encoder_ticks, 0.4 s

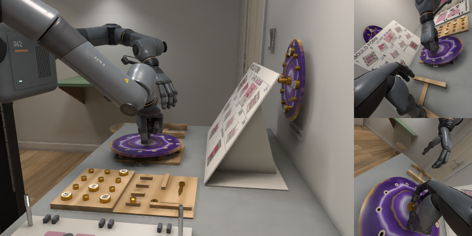R joints 102 58 -128 94 -13 34 88, 532 -74 29, 0 -1 -100, 2 100 -1, 9, tips 16 27 108, 25 63 109, 6 44 65, -13 41 58. L joints 67 87 -70 115 -89 43 -173, 507 156 101, 0 0 -100, -80 60 0, 82, tips 17 3 124, 28 -96 124, 6 -96 125, -17 -96 121. Torso joints 626. Base. Camera 765 -876 313, -17 95 -25, 98 18 0
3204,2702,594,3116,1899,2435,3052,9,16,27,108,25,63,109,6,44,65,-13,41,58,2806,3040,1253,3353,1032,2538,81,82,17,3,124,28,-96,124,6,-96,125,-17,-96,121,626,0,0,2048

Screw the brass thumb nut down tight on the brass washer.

3401,2664,380,3364,2055,1933,3457,0,18,34,106,25,58,107,6,45,63,-13,42,57,2805,3041,1253,3351,1034,2537,78,82,17,2,124,28,-96,124,6,-96,125,-17,-96,121,625,0,0,2048
